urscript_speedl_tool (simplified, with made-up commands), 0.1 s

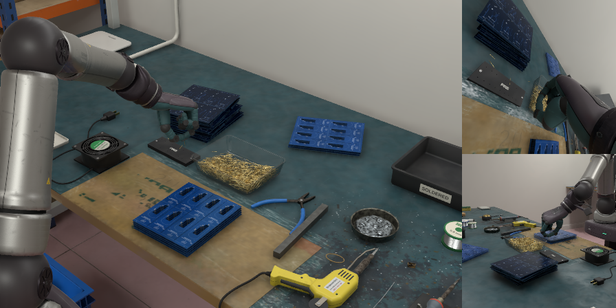R -105 754 1270, 27 94 -22, 76 -6 64, 0, tips 17 40 106, 19 51 108, 7 45 63, -10 42 56, -22 41 51. Base. Camera 821, 0 53 85, 100 1 0

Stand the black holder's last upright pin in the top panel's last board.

speedl(in_tool([-0.141, -0.105, 0.025, 0.04, 0.05, -0.06]), a=5)
rq_move(255)
set_thumb([0.000, 0.000, 0.000])
set_index([0.000, 0.000, 0.000])
set_middle([0.000, 0.000, 0.000])
set_ring([0.000, 0.000, 0.000])
set_little([0.000, 0.000, 0.000])
set_base([0.000, 0.000, 0.00])
